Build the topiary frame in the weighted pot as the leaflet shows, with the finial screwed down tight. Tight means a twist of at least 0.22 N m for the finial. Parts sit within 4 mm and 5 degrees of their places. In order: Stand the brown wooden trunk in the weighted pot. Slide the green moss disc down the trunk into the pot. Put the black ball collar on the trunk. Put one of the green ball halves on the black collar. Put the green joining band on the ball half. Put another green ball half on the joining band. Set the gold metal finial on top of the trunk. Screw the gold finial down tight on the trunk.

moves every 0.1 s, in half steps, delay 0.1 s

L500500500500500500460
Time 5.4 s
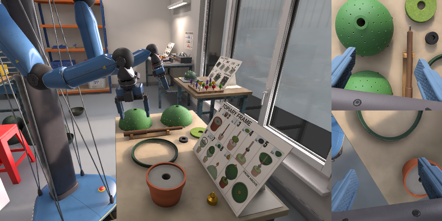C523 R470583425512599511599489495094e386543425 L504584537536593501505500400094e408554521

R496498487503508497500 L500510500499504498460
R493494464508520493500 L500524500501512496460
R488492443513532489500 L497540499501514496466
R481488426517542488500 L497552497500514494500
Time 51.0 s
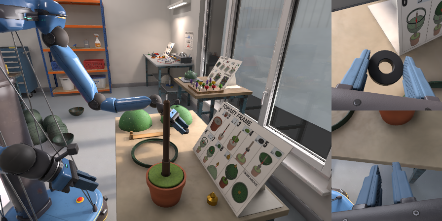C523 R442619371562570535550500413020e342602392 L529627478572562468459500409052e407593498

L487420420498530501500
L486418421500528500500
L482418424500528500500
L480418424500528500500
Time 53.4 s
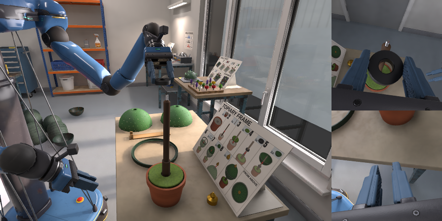C523 R442619371562570535550500413020e342602392 L498540403517561423402500478052e437562469

L510504457
L510504451
L510504451
L510504453
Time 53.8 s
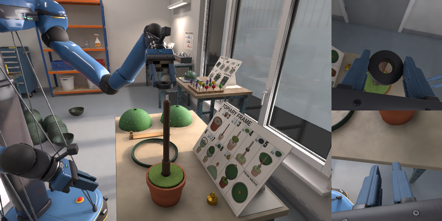C523 R442619371562570535550500413020e342602392 L500541394517561423402499478052e437560466

L510506457
L507516475
L501528491
L498534501
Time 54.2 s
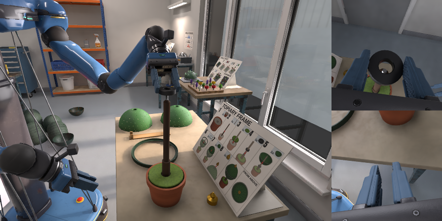C523 R442619371562570535550500413020e342602392 L502544387517561423402500478052e437558461

L499532503
L501534502502500499500
L501538502
L498556501
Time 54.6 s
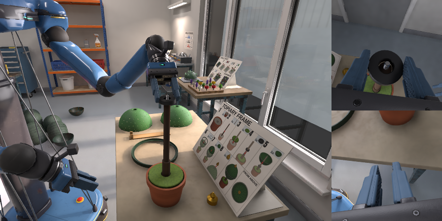C523 R442619371562570535550500413020e342602392 L502552387517562423402500478052e434562463

L500576500
L500590500
L500596500
L498596501
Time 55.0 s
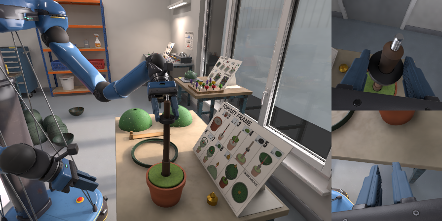C523 R442619371562570535550500413020e342602392 L502570387517562423402500478052e430569465

L498594501
L500594500
L500594500
L501586502
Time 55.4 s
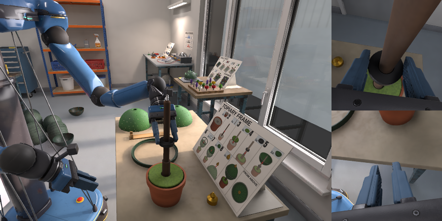C523 R442619371562570535550500413020e342602392 L502592387517562423402500478052e424576468

L499572503
L499552503
L500532500
L500514500
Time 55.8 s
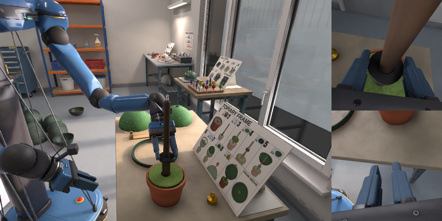C523 R442619371562570535550500413020e342602392 L502606387517562423402500478052e421579470

hold
L498502501500500500500
hold
hold
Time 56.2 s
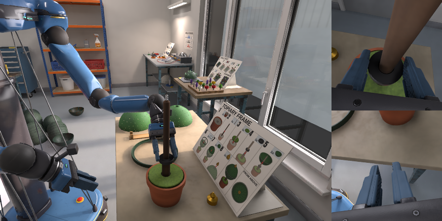C523 R442619371562570535550500413020e342602392 L501607387517561423402500478052e421579470

L500502500500500500528
hold
hold
hold
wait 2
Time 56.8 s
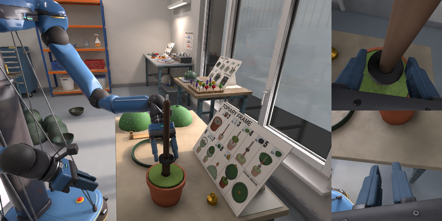C523 R442619371562570535550500413020e342602392 L501607387517561423402500478069e421579470

hold
hold
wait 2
L495486525
L489476552
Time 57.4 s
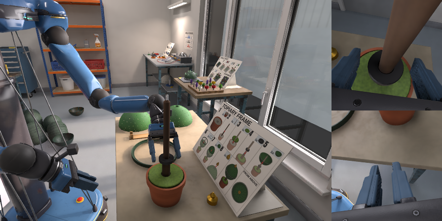C523 R442619371562570535550500413020e342602392 L501607387517561423402500478080e421579470

R501498504498494501500 L488476562503504495500
R506498511494488500540 L494480561508512487514
R515500520484476497540 L504492560518526469500
R522504531475462495540 L515502560525538454500
